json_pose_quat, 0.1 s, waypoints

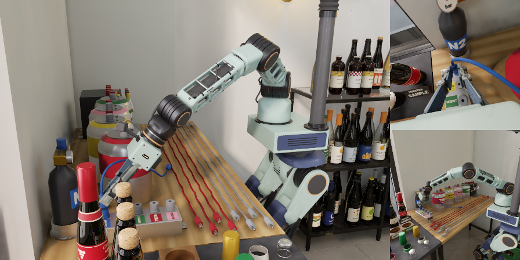R 687 423 105, 64 0 -77, 0 -100 -1, 17. Base. Camera 671 1325 551, -22 -93 -29, -97 23 0
{"arm": {"position": [0.687, 0.423, 0.105], "rotation": [0.003, -0.940, 0.003, -0.340], "gripper": 0.017}, "base": [0.000, 0.000, 0.000]}

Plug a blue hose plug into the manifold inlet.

{"arm": {"position": [0.687, 0.423, 0.085], "rotation": [0.002, -0.939, 0.005, -0.344], "gripper": 0.009}}
